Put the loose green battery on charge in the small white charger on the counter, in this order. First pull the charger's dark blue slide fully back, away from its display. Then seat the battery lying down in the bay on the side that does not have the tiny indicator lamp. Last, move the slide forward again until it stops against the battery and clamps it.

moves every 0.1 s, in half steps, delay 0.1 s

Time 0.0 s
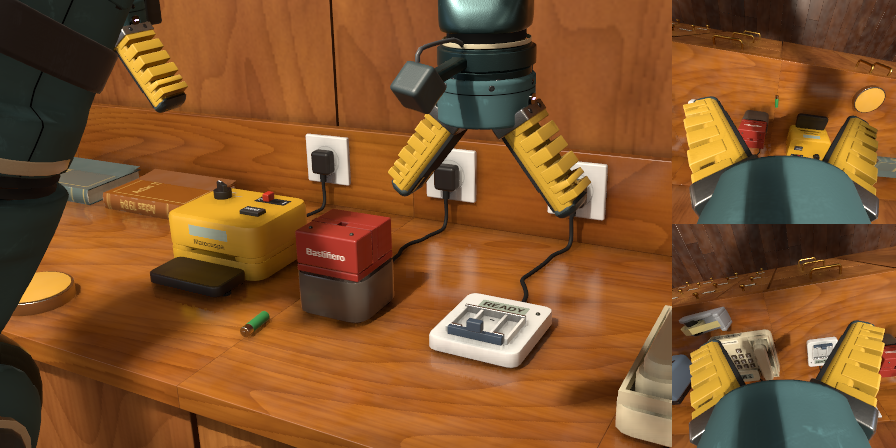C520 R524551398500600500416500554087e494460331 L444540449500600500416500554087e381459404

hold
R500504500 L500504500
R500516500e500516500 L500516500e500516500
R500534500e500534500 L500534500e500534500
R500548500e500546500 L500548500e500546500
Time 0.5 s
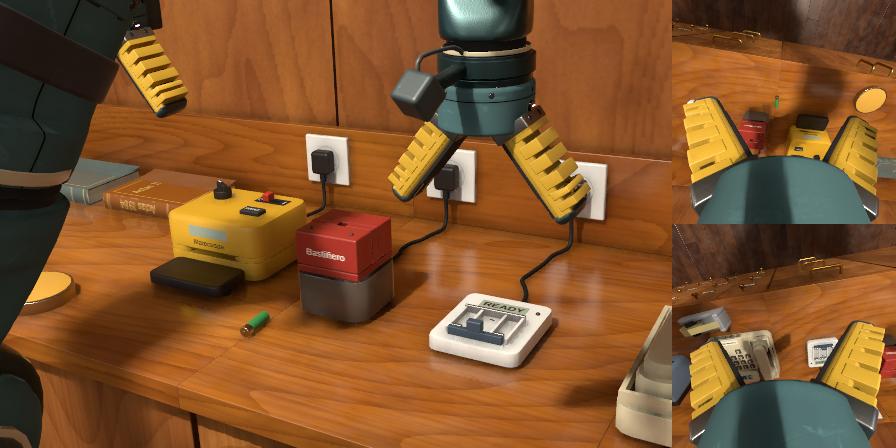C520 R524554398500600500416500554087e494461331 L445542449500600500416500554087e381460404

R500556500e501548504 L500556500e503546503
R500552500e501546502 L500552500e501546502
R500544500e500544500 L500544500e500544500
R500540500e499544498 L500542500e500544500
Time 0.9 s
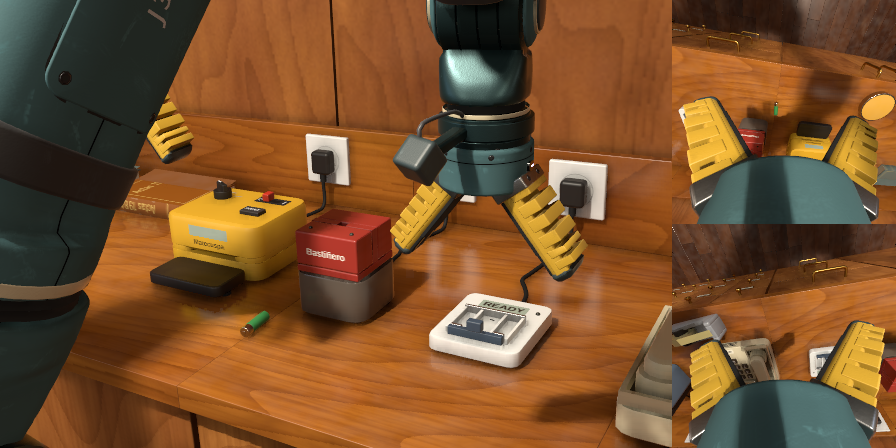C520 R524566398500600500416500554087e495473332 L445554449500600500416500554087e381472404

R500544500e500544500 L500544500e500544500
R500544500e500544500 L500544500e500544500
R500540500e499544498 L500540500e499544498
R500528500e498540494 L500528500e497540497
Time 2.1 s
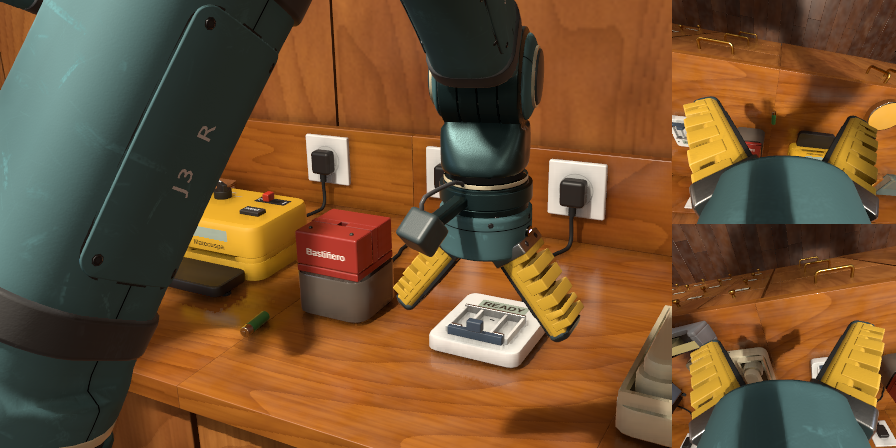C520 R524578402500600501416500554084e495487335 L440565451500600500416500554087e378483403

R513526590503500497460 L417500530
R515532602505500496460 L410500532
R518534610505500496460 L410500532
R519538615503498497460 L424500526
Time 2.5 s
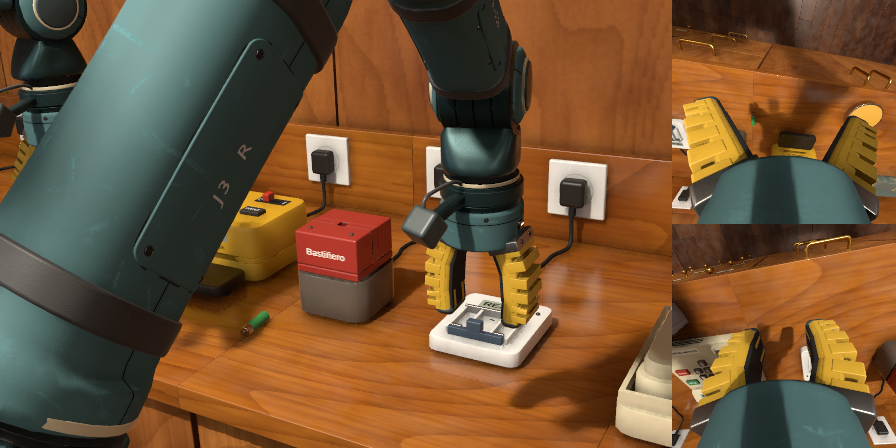C520 R527583419502600503416500554033e497493346 L425564456500600500416500554087e372482401

R519538615504498499480 L445500519
R519538614 L472500511
R520536611
R518538610
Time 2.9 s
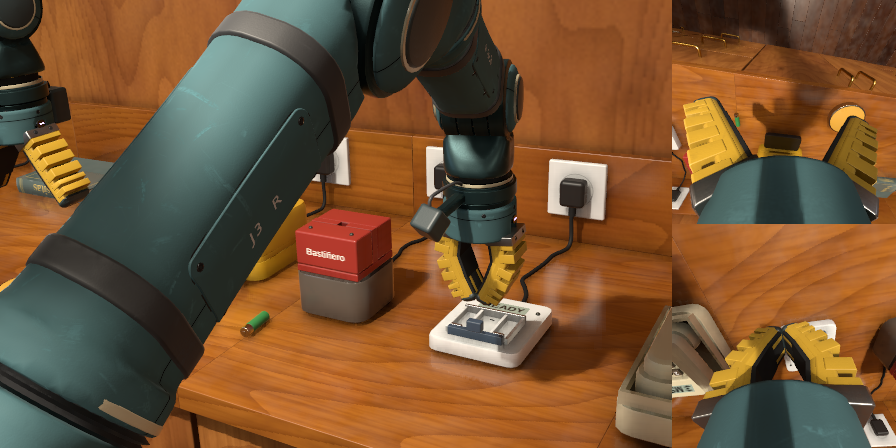C520 R531590443502600505415500553000e499509365 L415564459500600500416500554087e366482399

R515538596
R512536572
R507534550
R504522526
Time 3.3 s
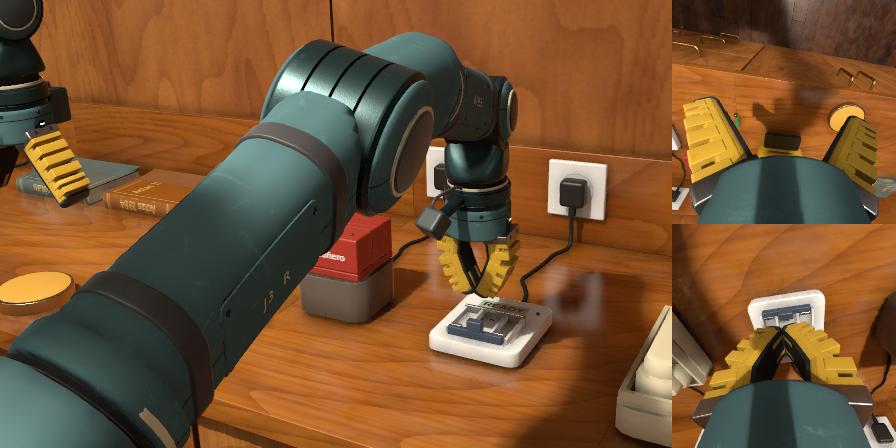C520 R533599462503600505415500553000e498536384 L415565459500600500416500554087e366482399

R501510510
hold
hold
R501510496
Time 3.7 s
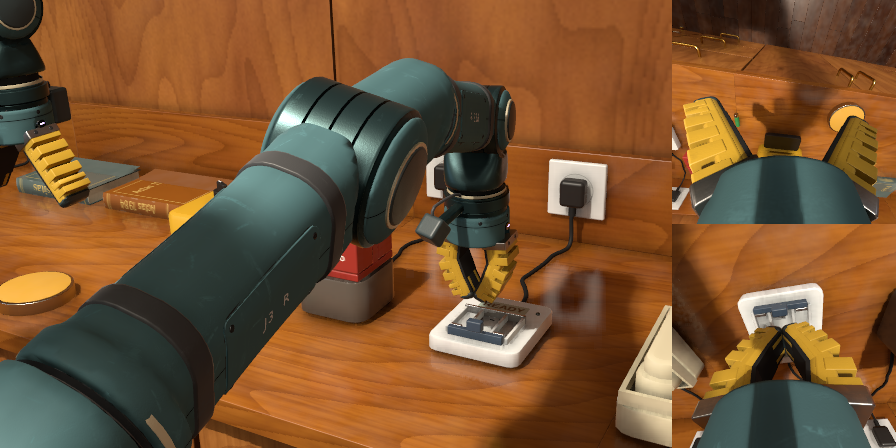C520 R533600463503600505415500553000e497538385 L415564459500600500416500554087e366482399

R498520492
R497524490
R498526494
R499524498
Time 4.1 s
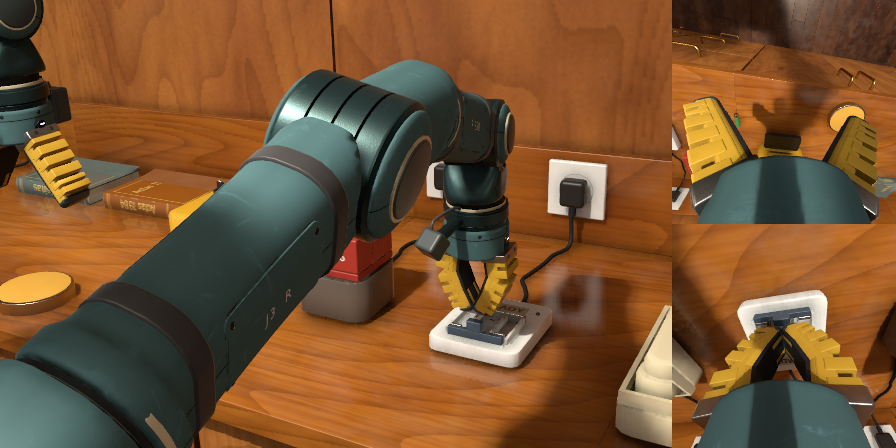C520 R533604462503600505415500553000e498537384 L415565459500600500416500554087e366482399

R499520498500502500500
R499512498
R496510495
R496510493
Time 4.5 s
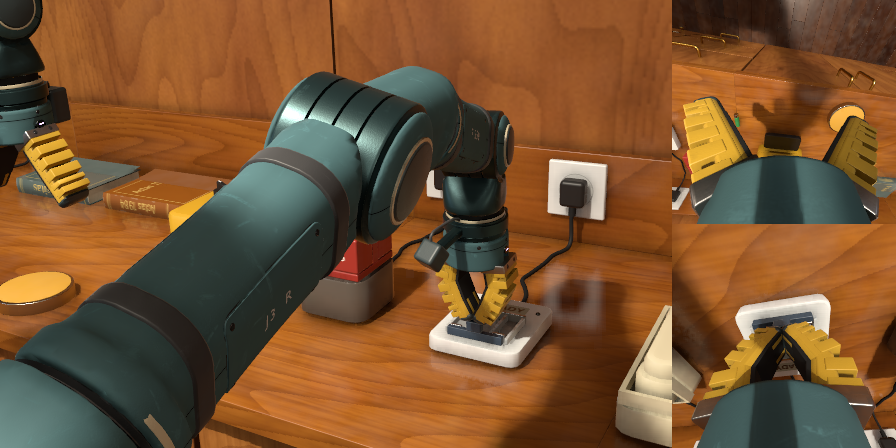C520 R533606461503600506416500554000e498537384 L415564459500600500416500554087e366482399

R495510491 L500500500
R496510493
R496510493
hold
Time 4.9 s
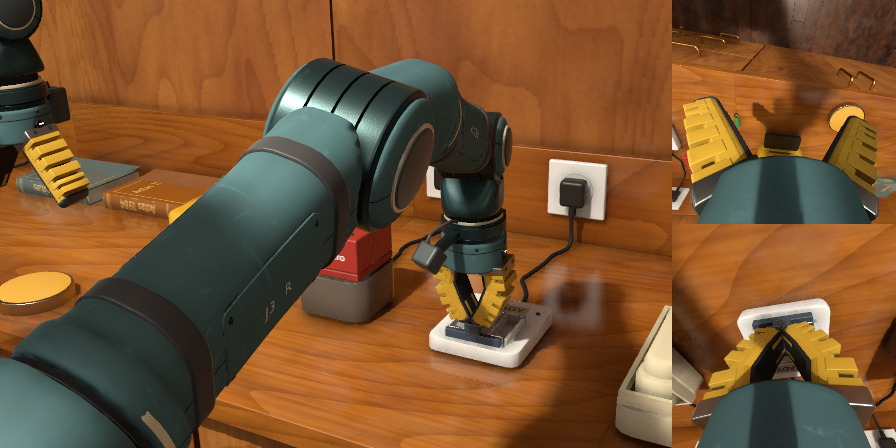C520 R532606460503600506416500554000e498535383 L415564459500600500416500554087e366482399

hold
hold
hold
R499498498498500501524
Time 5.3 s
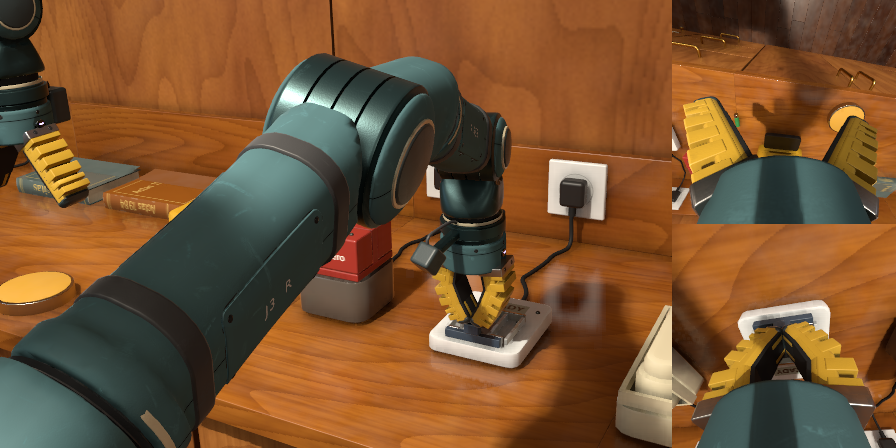C520 R532606460503600506416500554000e498534383 L415564459500600500416500554087e366482399

R496486499
R480482504
R457482509500498500500
R429490514
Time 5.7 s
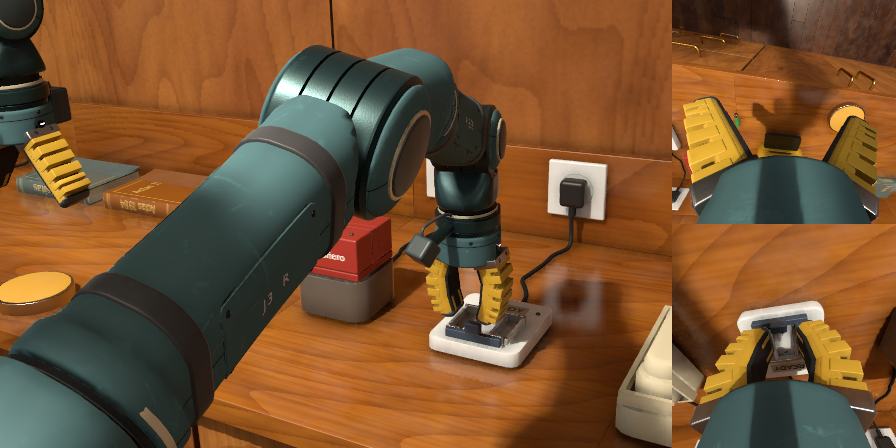C520 R529604460503600505416500554031e498533382 L415564459500600500416500554087e366482399

R408494520500498500500
R391496526500498500500
R387498527500498500500
R386502531500496500500
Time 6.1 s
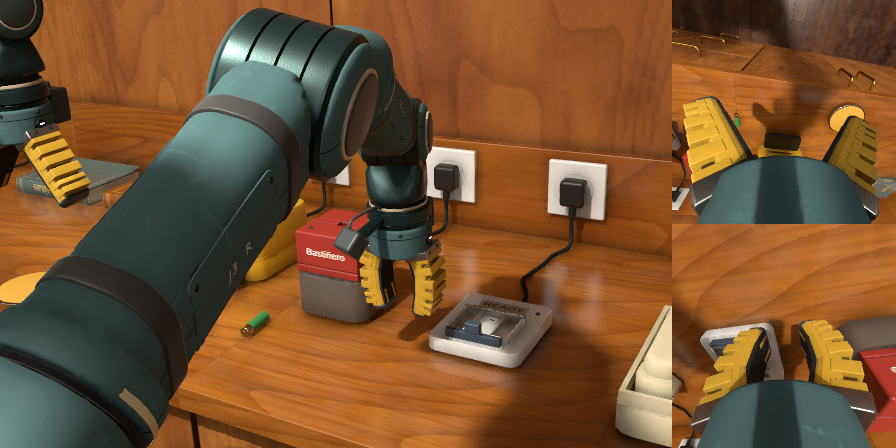C520 R510602464503600505415500552031e490526384 L415564459500600500416500554087e366482399

R384504536500496500500
R385506542500496500500
R391508547500496500500
R400512550500496500500
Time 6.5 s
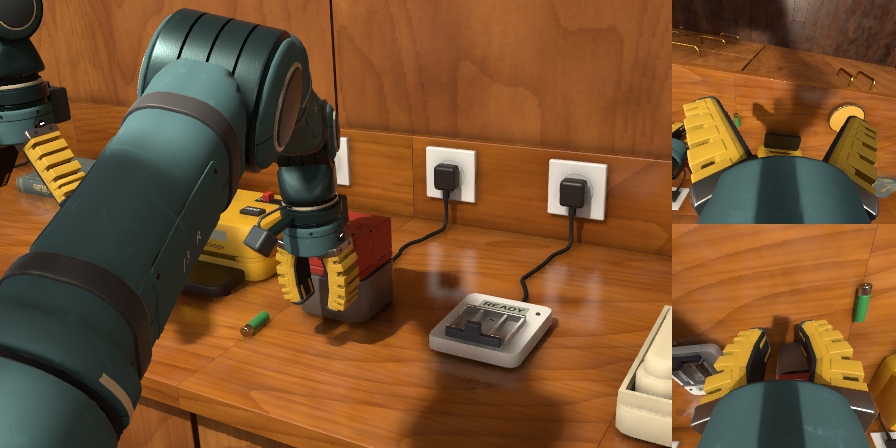C520 R486603472503600505413500550031e477526389 L415564459500600500416500554087e366482399

R411512549
R429510541500498500500
R448510529
R472506517501498502500
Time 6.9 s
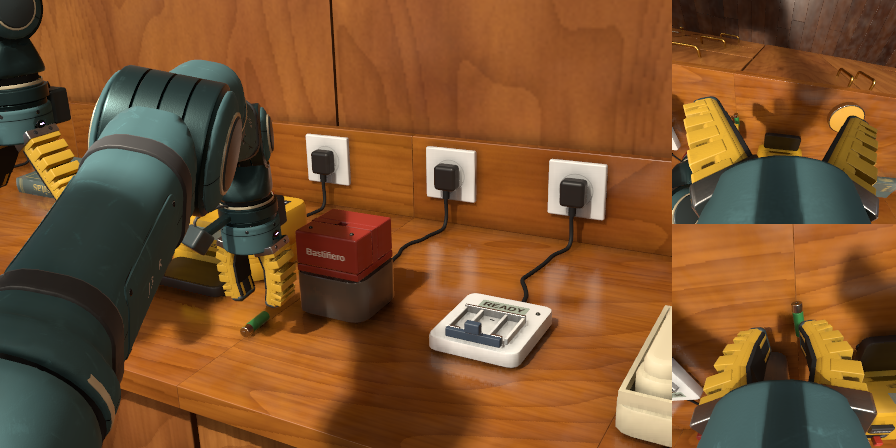C520 R468606481503600505412501548031e464538397 L415564459500600500416500554087e366482399

hold
hold
hold
R501520502
R500540506
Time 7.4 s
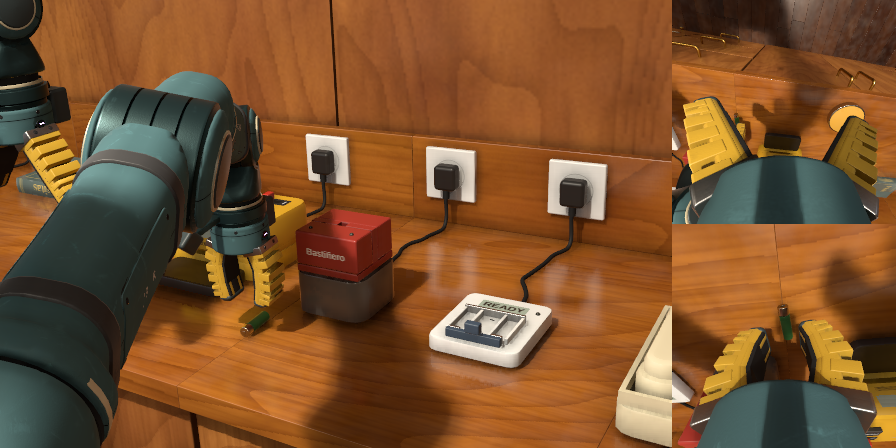C520 R466606482503600505412500548031e463539397 L415564459500600500416500554087e366482399

R500550506500502500500
R499546504
R501532502
R500518500
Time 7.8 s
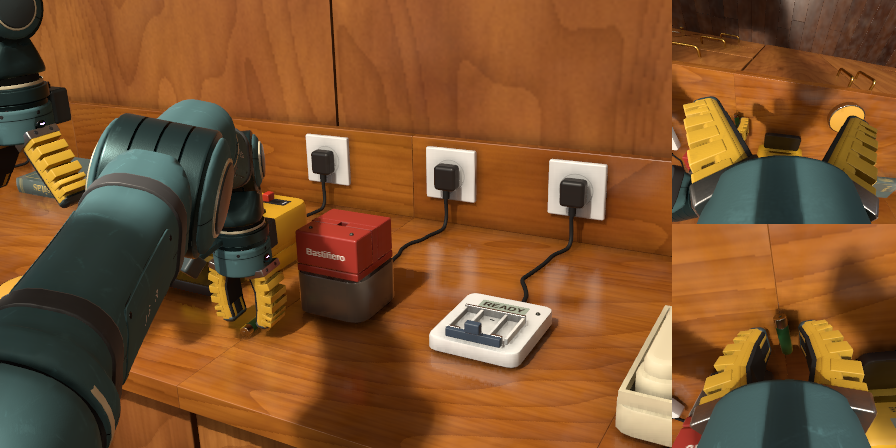C520 R466615483503600505413500549031e463546399 L415565459500600500416500554087e366482399

hold
R500502500
hold
R500502500500500500478
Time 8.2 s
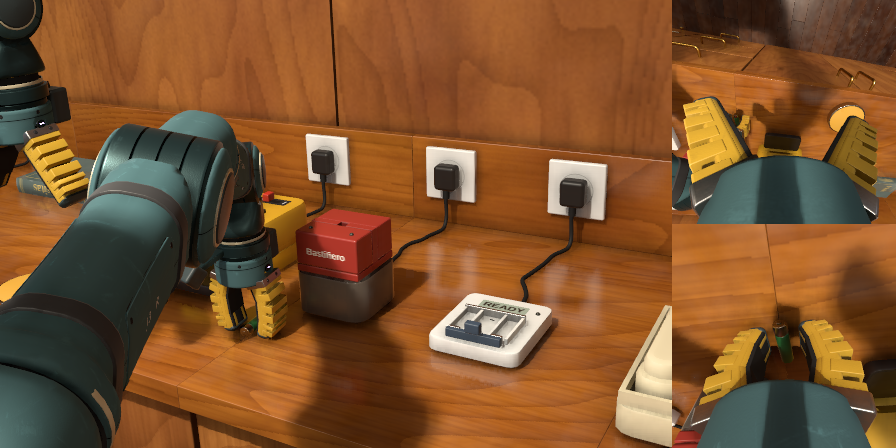C520 R466617483503600505413500549031e463547399 L415564459500600500416500554087e366482399

hold
hold
hold
hold
hold
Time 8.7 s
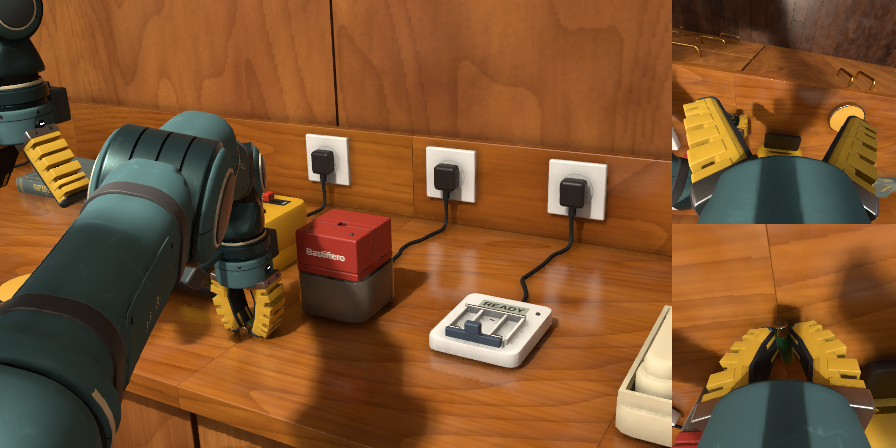C520 R466617483503600505413500549013e463547399 L415564459500600500416500554087e366482399

R500500500500500500496
hold
hold
R504480492500498500500
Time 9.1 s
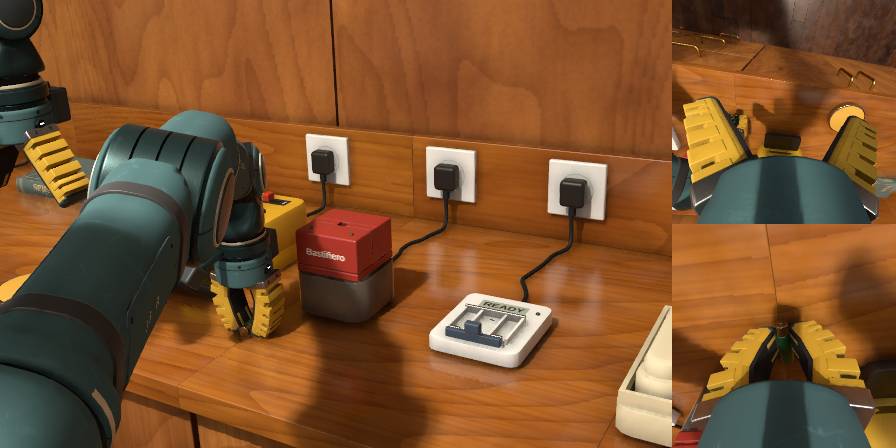C520 R466617483503600505413500549012e463547399 L415564459500600500416500554087e366482399

R511458482500496500500
R530436463500492500500
R553436448500490500500
R585446442500490500500
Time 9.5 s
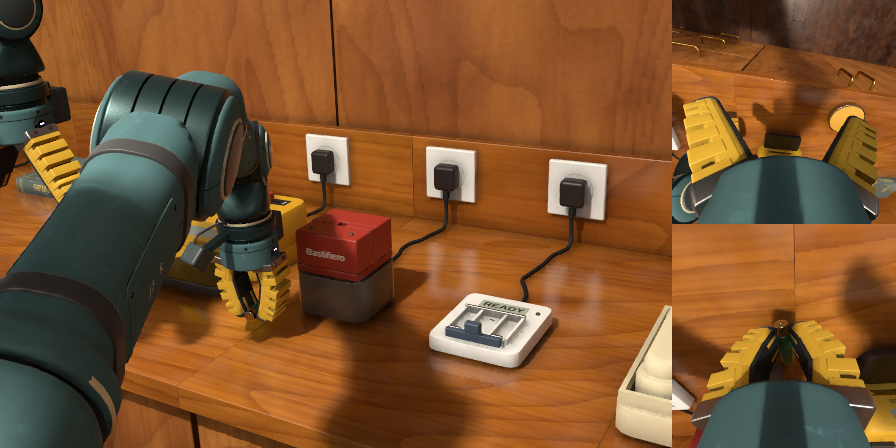C520 R472606477503600506410500544012e468531394 L415564459500600500416500554087e366482399

R605464446500490500500
R619482459
R627492471500498500500
R629500483502502499500
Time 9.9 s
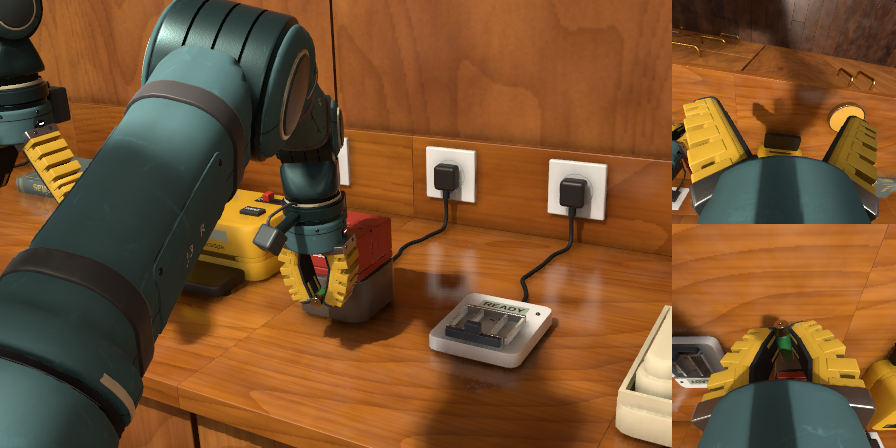C520 R496601468502600506408500540012e482524386 L415564459500600500416500554087e366482399

R626504494503508497500
R624508501503514497500
R613510507503518497500
R590512505503518497500
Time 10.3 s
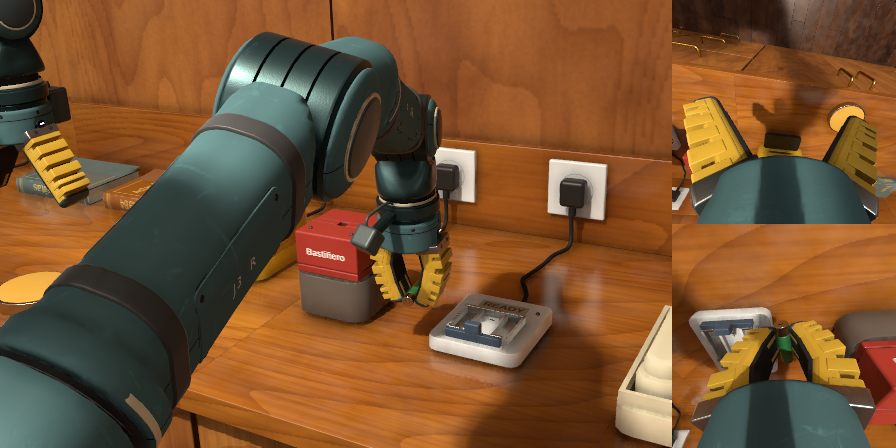C520 R519602468504600508411500546012e490531386 L415564459500600500416500554087e366482399

R564512505505514496500
R533506504
hold
hold
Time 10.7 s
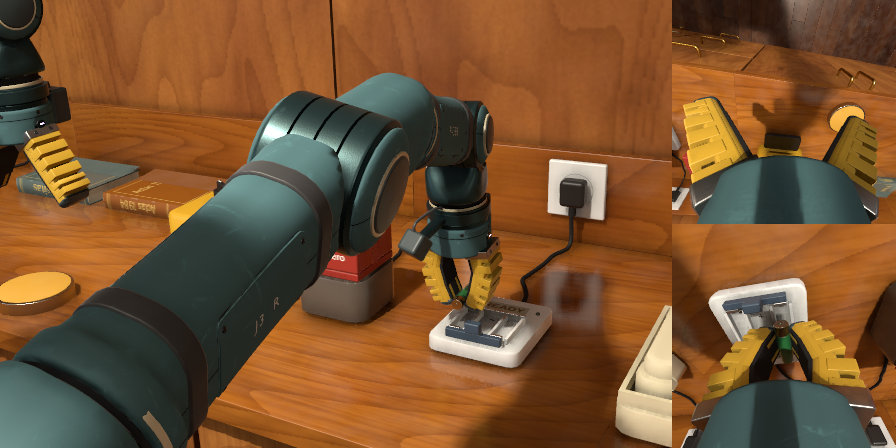C520 R530604469506599510415500553012e494541387 L415564459500600500416500554087e366482399

hold
R500500500
R500502500
R500510500
R500518500
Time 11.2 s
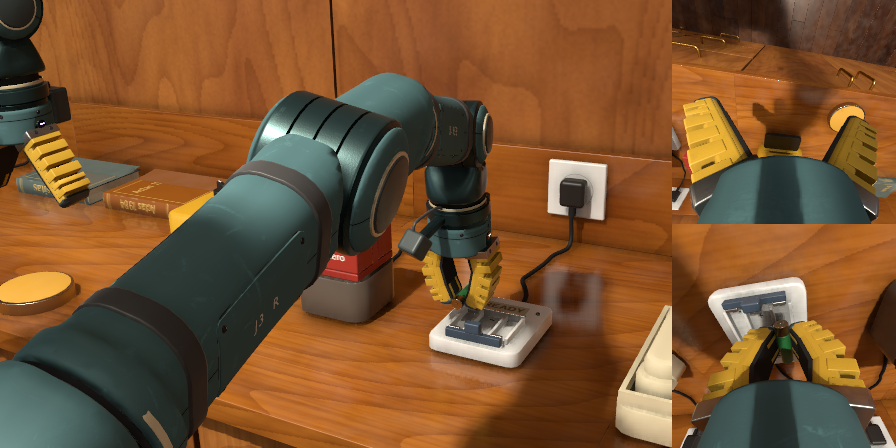C520 R530604469506599510415500553012e494541387 L415564459500600500416500554087e366482399

R499524498
R499524498
R500518500
R500512500500500500506
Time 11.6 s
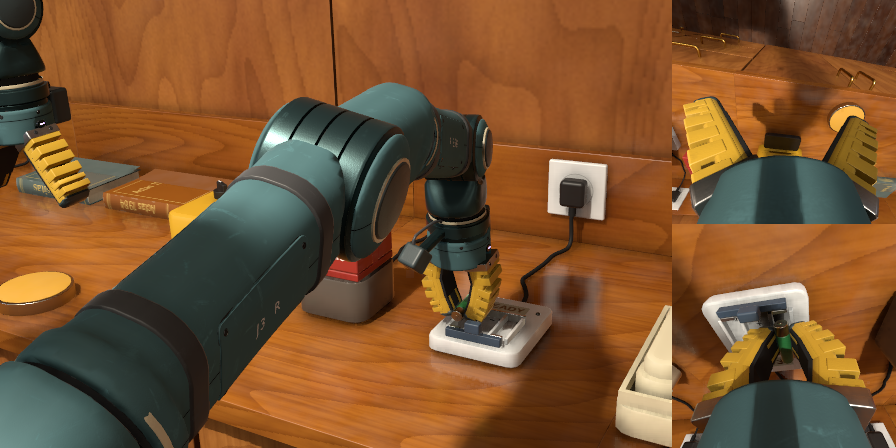C520 R530609468506599510415500553012e495543388 L415564459500600500416500554087e366482399

R500506500
hold
hold
hold
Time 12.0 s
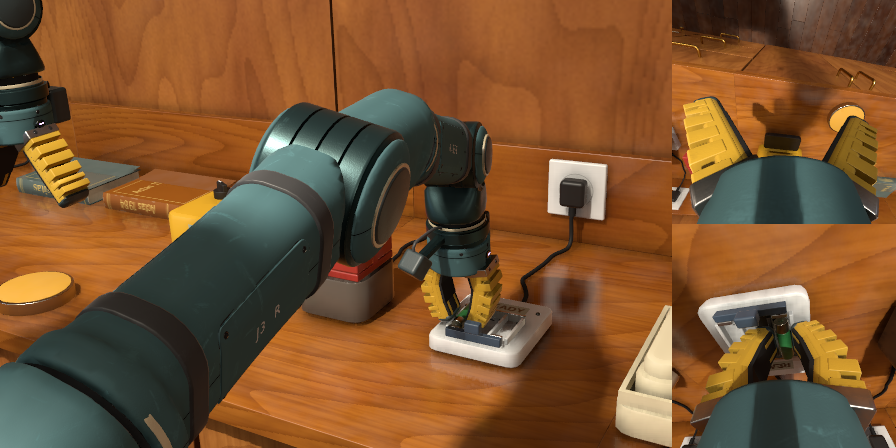C520 R530610468506599510415500553019e495543388 L415564459500600500416500554087e366482399

hold
R500490500
R501480497500500500490
R503466491499500503481
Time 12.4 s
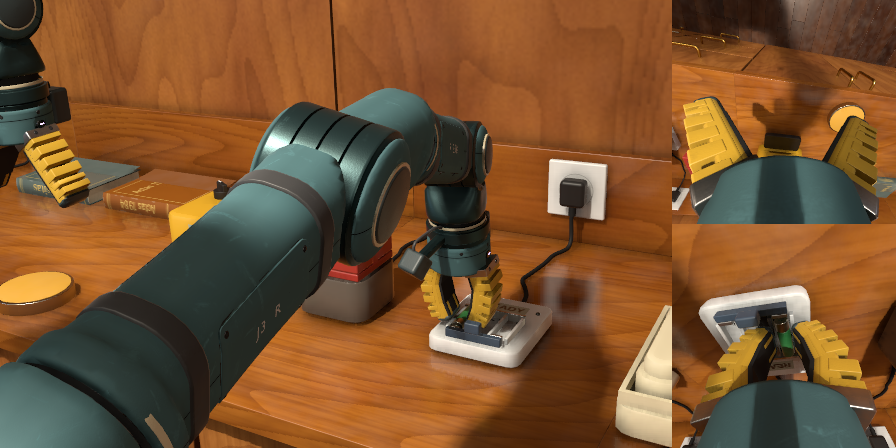C520 R530608468506599510415500553019e495542387 L415565459500600500416500554087e366482399

R505464482497500503500
R507474469495500504500
R508494458493500504500
R508508464
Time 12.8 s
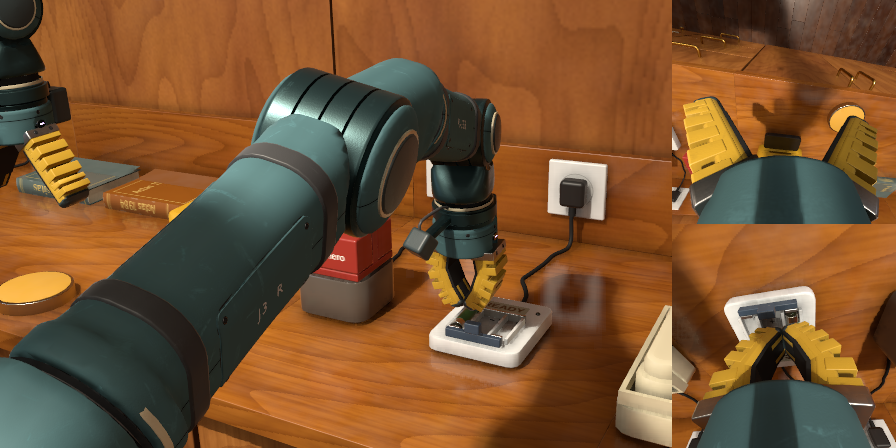C520 R531603462504600506415500553000e497535384 L415564459500600500416500554087e366482399

R504516480
R502520493498500501500
R502518499
R501512502
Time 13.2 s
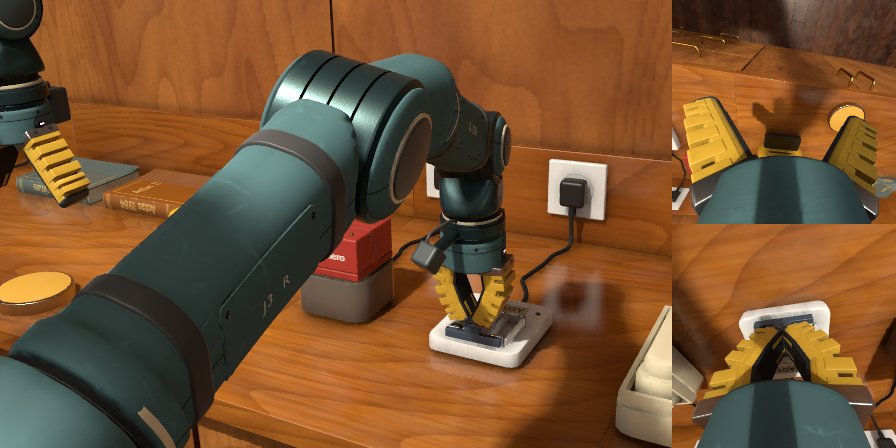C520 R532606460503600505415500553000e498533383 L415564459500600500416500554087e366482399

R503510503
R504510507
R505510509
R505510509
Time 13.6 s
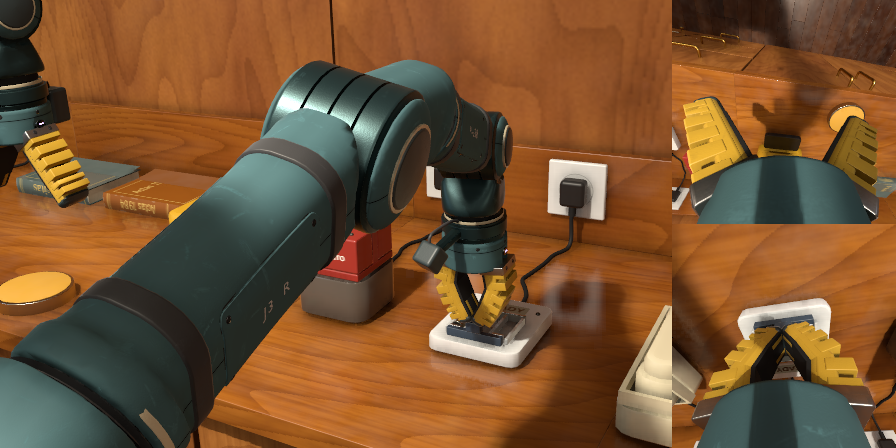C520 R533606460503600505415500553000e498535383 L415564459500600500416500554087e366482399

R504510507
R504510505
hold
hold
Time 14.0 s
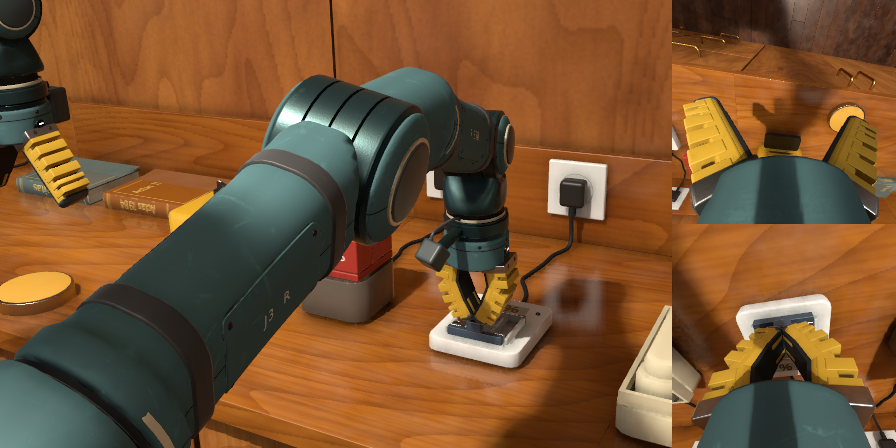C520 R533606461503600505415500553000e498538384 L415564459500600500416500554087e366482399

R501492502500500500540
R501472502500500500540
R497444497500500500540
R492424488500500500540
R488416483502500499540
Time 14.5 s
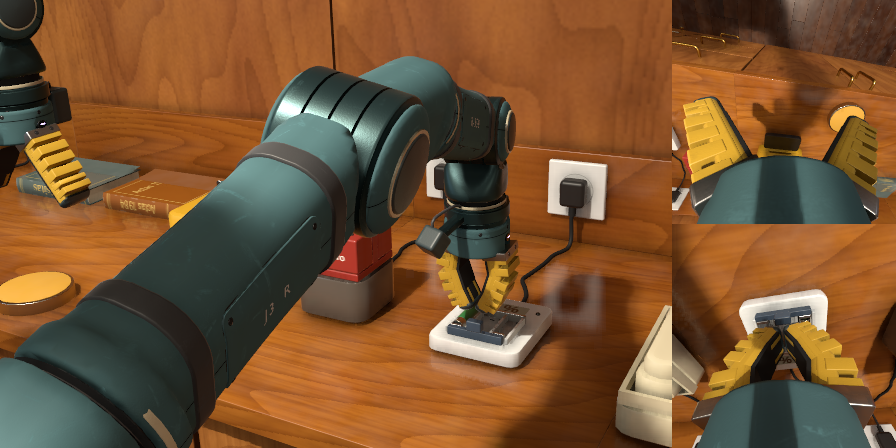C520 R533601461503600505415500553011e497535383 L415565459500600500416500554087e366482399

R487424479500500500540
R485438479500500500540
R488456483498500501537
R493476490
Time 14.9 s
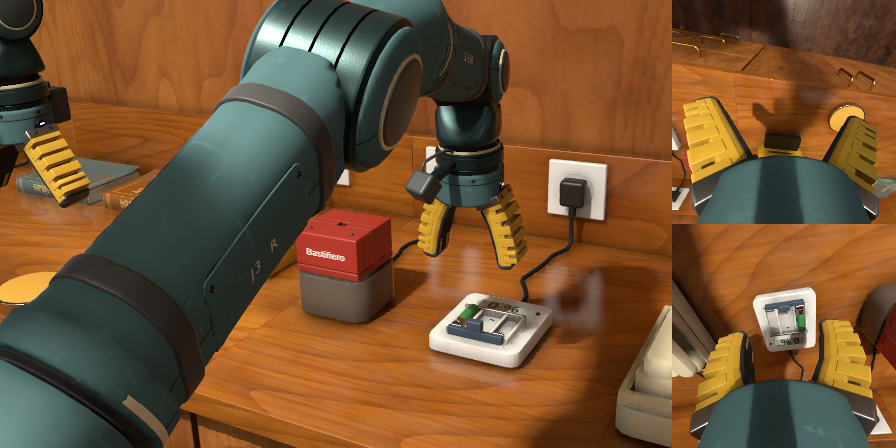C520 R530585457503600505415500553073e496522378 L415564459500600500416500554087e366482399

hold
hold
R500500500
hold
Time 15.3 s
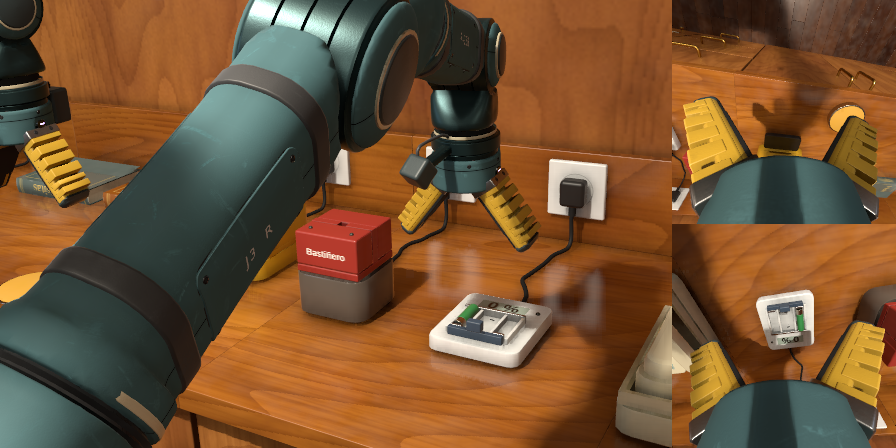C520 R530582456503600505415500553087e495520377 L415565459500600500416500554087e366482399

hold
hold
hold
hold
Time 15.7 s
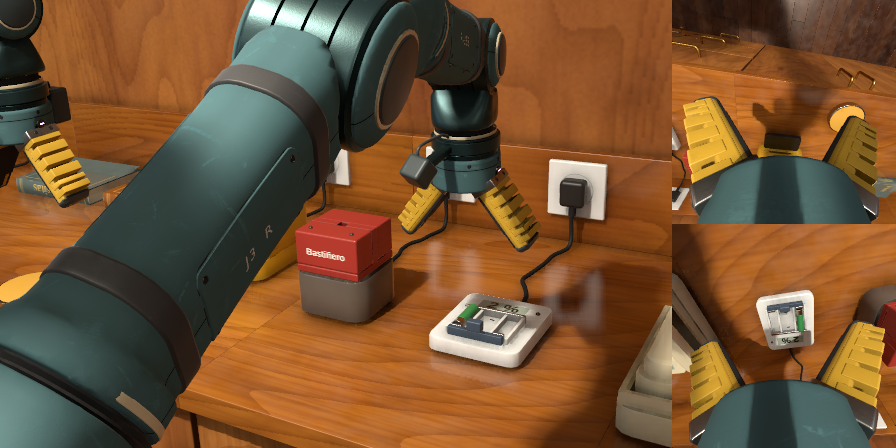C520 R530582456503600505415500553087e496520377 L415564459500600500416500554087e366482399

hold
hold
hold
hold
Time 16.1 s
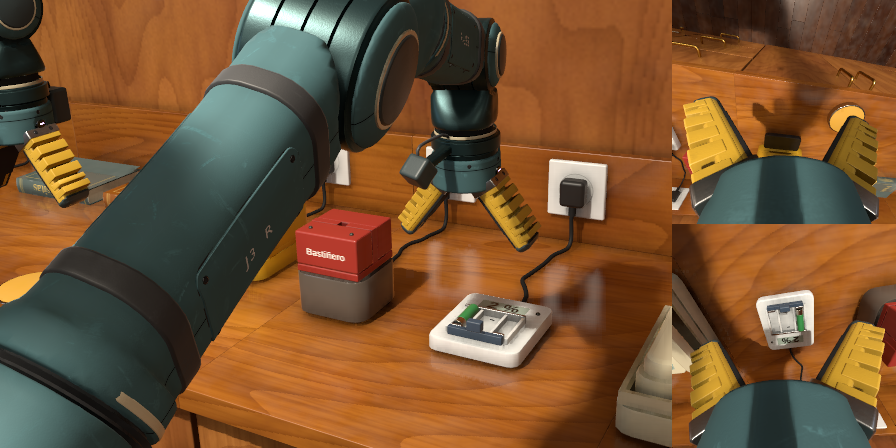C520 R530582456503600505415500553087e496520377 L415564459500600500416500554087e366482399

hold
hold
hold
hold
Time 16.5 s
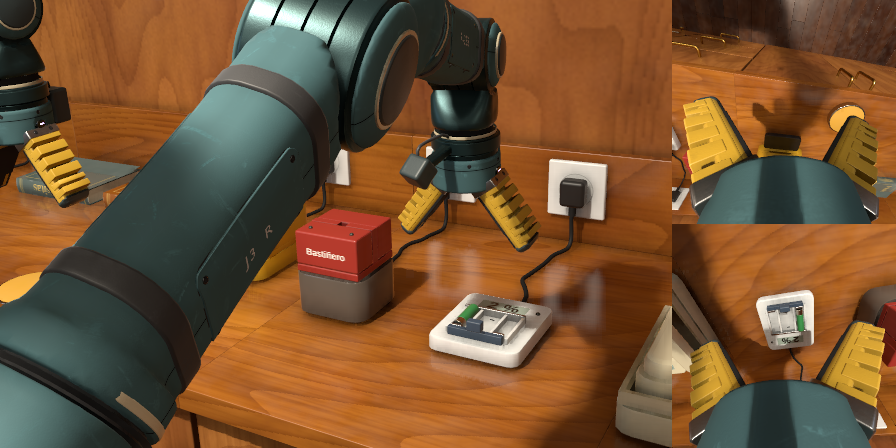C520 R530582456503600505415500553087e496520377 L415564459500600500416500554087e366482399

done
